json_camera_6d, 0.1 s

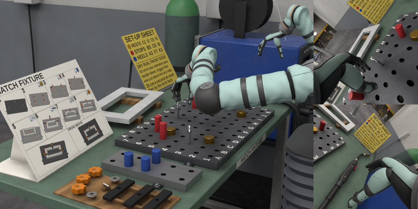R 486 -211 2013, 0 95 32, -82 -18 54, 81, tips 13 -10 103, 18 89 104, 3 90 105. L 99 -17 1721, -1 95 32, 72 23 -66, 40, tips 13 -13 105, 18 -65 106, 3 -65 105. Base. Camera 623, 0 -95 -32
{"right": {"position": [0.486, -0.211, 2.013], "rotation": [-0.574, 0.258, -0.777, -0.819, -0.183, 0.544], "gripper": 0.081, "thumb": [0.013, -0.010, 0.103], "index": [0.018, 0.089, 0.104], "middle": [0.003, 0.090, 0.105]}, "left": {"position": [0.099, -0.017, 1.721], "rotation": [0.695, -0.229, 0.682, 0.719, 0.230, -0.656], "gripper": 0.040, "thumb": [0.013, -0.013, 0.105], "index": [0.018, -0.065, 0.106], "middle": [0.003, -0.065, 0.105]}, "base": [0.000, 0.000, 0.000]}

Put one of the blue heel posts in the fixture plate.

{"right": {"position": [0.486, -0.211, 2.013], "rotation": [-0.574, 0.260, -0.776, -0.819, -0.183, 0.544], "gripper": 0.081, "thumb": [0.013, -0.010, 0.103], "index": [0.018, 0.089, 0.104], "middle": [0.003, 0.090, 0.105]}, "left": {"position": [0.082, 0.000, 1.670], "rotation": [0.623, -0.248, 0.742, 0.782, 0.195, -0.592], "gripper": 0.040, "thumb": [0.013, -0.013, 0.105], "index": [0.018, -0.065, 0.106], "middle": [0.004, -0.065, 0.105]}, "base": [0.000, 0.000, 0.000]}
